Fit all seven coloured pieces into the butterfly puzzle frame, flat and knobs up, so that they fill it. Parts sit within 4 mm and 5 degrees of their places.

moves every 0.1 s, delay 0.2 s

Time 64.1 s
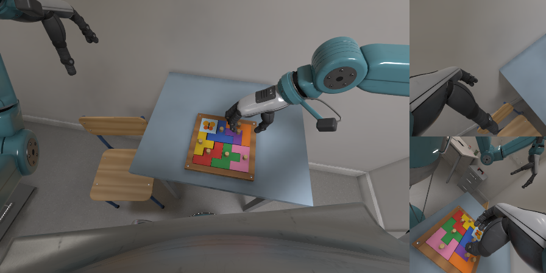C561 R529592309500600500402500522044t515517624i521577625m504576625e620538281 L427563342500600500491500400096t515512623i521394624m504394625e403573282

hold
R500500500
hold
hold
hold
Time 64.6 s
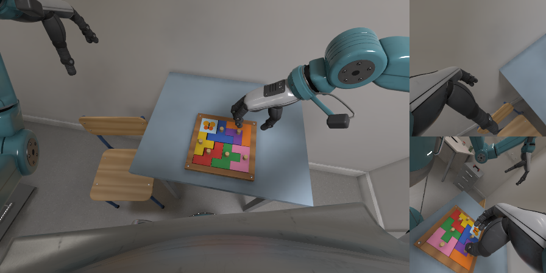C561 R529591309500600500403500523045t515517624i521577625m504576625e620537279 L427564342500600500491500400096t515512623i521394624m504394625e403573282

hold
hold
hold
hold
hold
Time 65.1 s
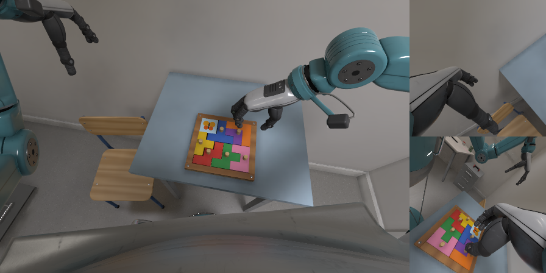C561 R529591309500600500403500523045t515517624i521577625m504576625e620537279 L427564342500600500491500400096t515512623i521394624m504394625e403573282

done
